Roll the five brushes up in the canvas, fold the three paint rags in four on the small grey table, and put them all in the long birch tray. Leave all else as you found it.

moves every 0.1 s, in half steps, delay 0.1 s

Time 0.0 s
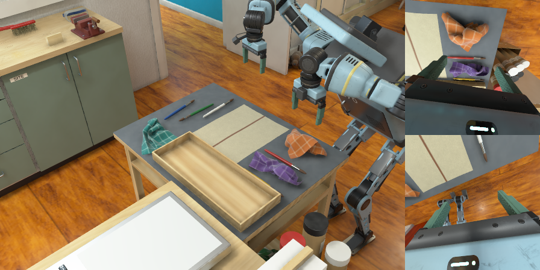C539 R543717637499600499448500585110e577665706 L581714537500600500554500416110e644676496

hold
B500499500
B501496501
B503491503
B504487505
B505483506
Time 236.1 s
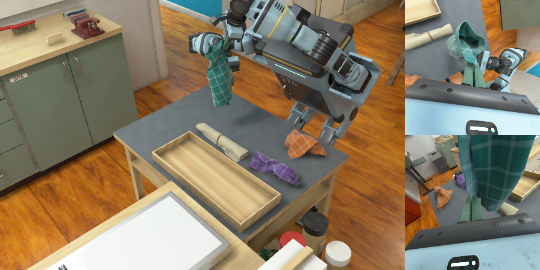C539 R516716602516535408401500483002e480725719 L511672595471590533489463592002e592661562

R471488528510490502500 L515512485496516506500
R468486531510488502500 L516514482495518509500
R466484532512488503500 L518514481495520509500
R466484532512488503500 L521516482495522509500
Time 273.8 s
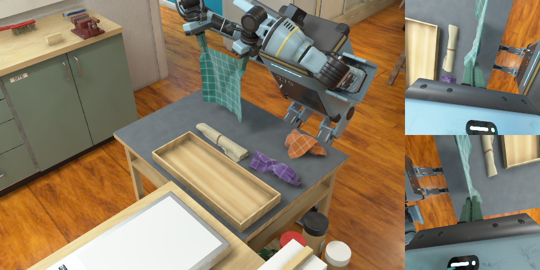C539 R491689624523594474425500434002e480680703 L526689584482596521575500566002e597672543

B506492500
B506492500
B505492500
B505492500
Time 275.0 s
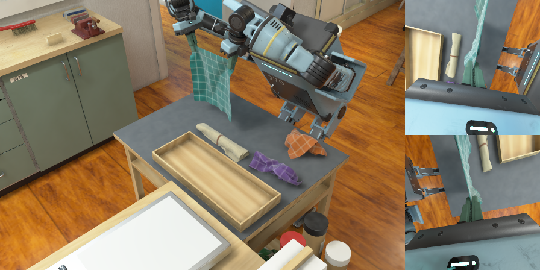C539 R481689626523594474425500434002e470680705 L516689586482596521575500566002e587672545

hold
hold
hold
L500500500
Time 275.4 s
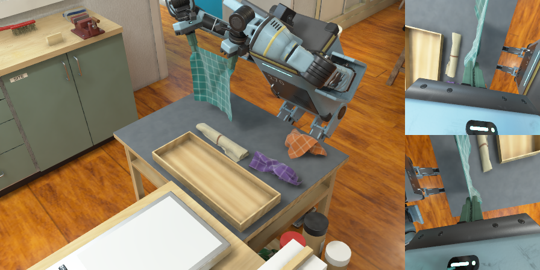C539 R482689626523594474425500434002e470680705 L517689586482596521575500566002e587672545

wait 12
B500499500
B499495500
B499488500
B498481500
B497475500
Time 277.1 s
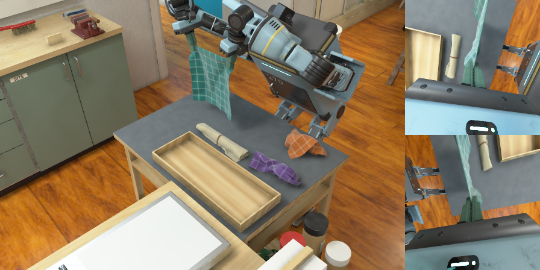C539 R479689630523594475425500434002e467680709 L514689590482596521575500566002e585672549

B496471500
B496468500
B496466500
B496466500
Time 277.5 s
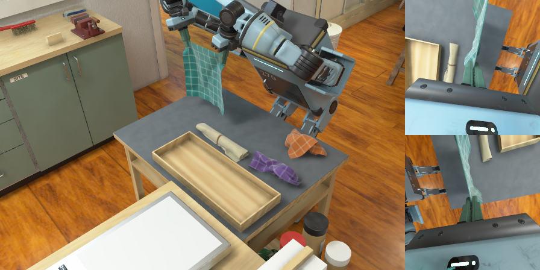C539 R473689640523594474425500434002e462680717 L508689600482596521575500566002e579672557

B497469500
B497473500
B497477500
B498483501
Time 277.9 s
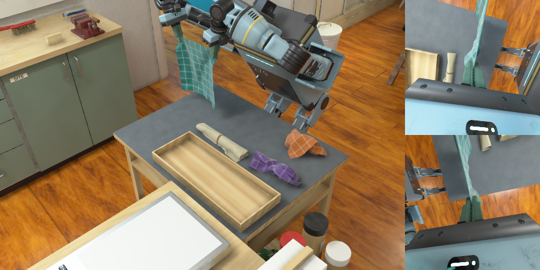C539 R465689651523594474425500434002e454680728 L500689611482596521575500566002e571672568

B499490500
hold
hold
hold
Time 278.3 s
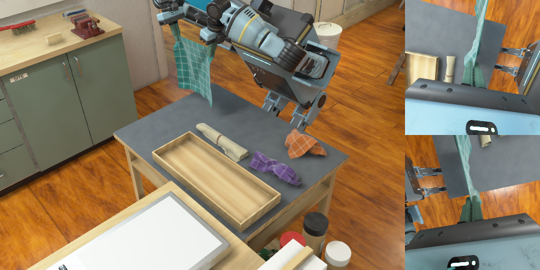C539 R462689654523594474425500434002e451680733 L497689614482596521575500566002e568672573

hold
hold
hold
hold
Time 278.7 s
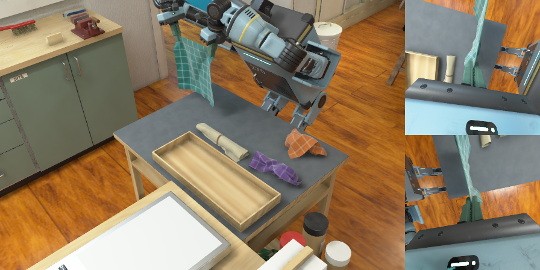C539 R463689654523594474425500434002e451680732 L498689614482596521575500566002e568672572

hold
R500500500
hold
hold
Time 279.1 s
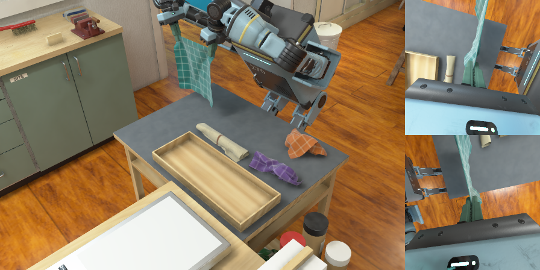C539 R463689654523594474425500434002e451680732 L498689614482596521575500566002e568672573

hold
hold
hold
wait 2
R498508501501500502500 L497508499
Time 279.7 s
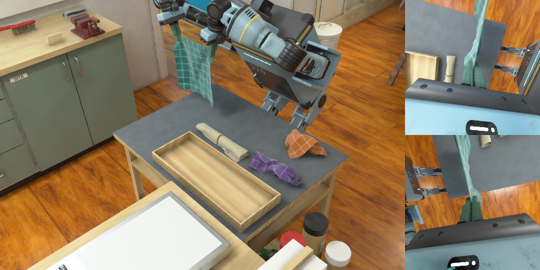C539 R463689654523594474425500434002e451680732 L498689614482596521575500566002e568672573

R496518500503500503500 L497518499
R493528499503500503500 L495528498
R490534498503500503500 L494534496499500498500
R490536498504500505500 L492536497
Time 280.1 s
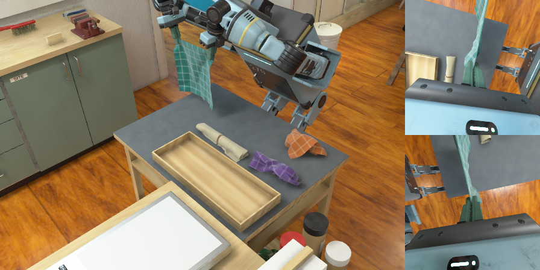C539 R462693653521595476425500434002e451681733 L497693613482596521575500566002e568674571

R490534498506500504500 L492536497497500499500
R490532498506502504500 L493534494
R489528496504500505500 L491528493
R485520491502500506500 L487518490498500501500
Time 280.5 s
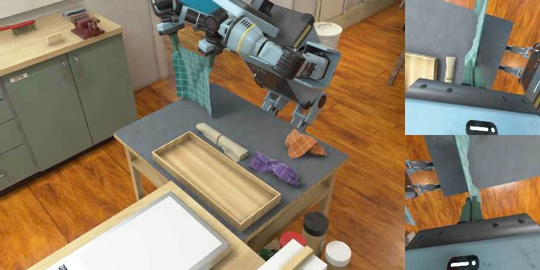C539 R460700653518596480425500434002e449684732 L495701612483597520575500566002e567678570

R483514486500500504500e499500494 L484514487496500502500
R479510483498500505500e500496491 L479510483496500502500
R477506482498500505500e500496485 L475508478494500502500
R473506479498502505500e499500483 L473506479494500502500
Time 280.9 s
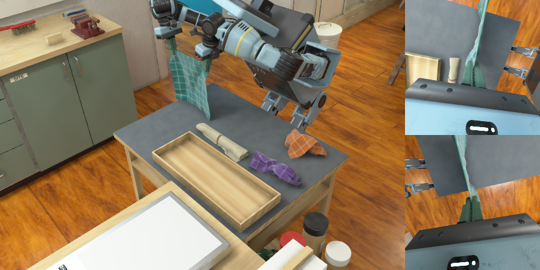C539 R456703650514597480425497434002e449684731 L491704609482597517575502566002e566679570

R473508477498502505500e499500483 L473506477494500502500
R473508477498500505500 L473508477494500502500
R473508479499500507500 L475508478494500502500
R476508480 L476508480494500502500
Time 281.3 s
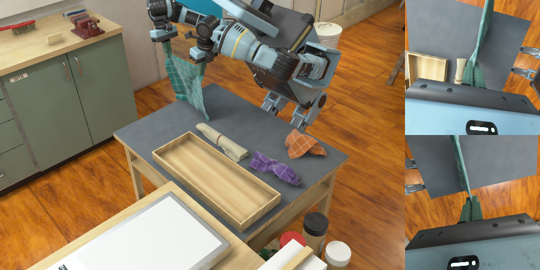C539 R449705644510597478425493434002e449684726 L485705603481597513575506566002e562680572

R476508480500500504500 L476508480495500504500
R476510480498500505500 L476508480
R476510480498500505500 L476510480496500502500
R476508480498500505500 L476510480494500502500
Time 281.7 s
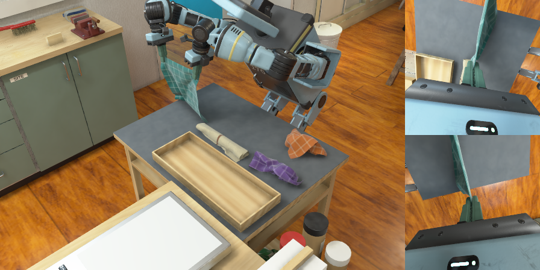C539 R445707640507597478425491434002e449685723 L480707599479597511575509566002e561681573

R476508480498500505500 L477510482495500504500
R479512481496500506500 L476510480495500504500
R478512479e501502493 L476512480495500504500
R476512480497502503500e502498488 L477512482495500504500
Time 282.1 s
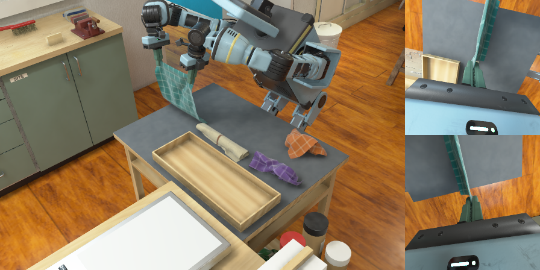C539 R439709635504597476426486435002e449686719 L475710595476597507575514565002e558682574

R476512480496500506500 L476512480495500504500
R476514480496500506500 L476514480495500504500
R476514480496500506500 L476516480495498504500
R476516480496500506500 L476516480495498504500
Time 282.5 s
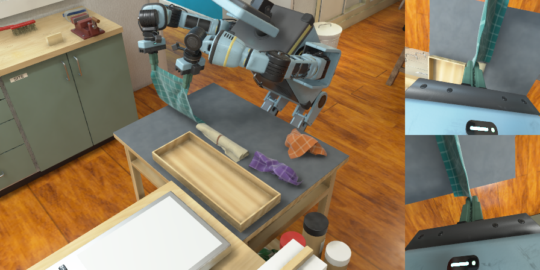C539 R435712631500596474426483435002e449686717 L470712591474597504574518565002e556684575

R476516480498500505500 L476514480495500504500
R474518481499502507500 L474516481495500504500
R475520478497502508500 L473520479493500505500
R475524478497500508500 L475524478493500503500
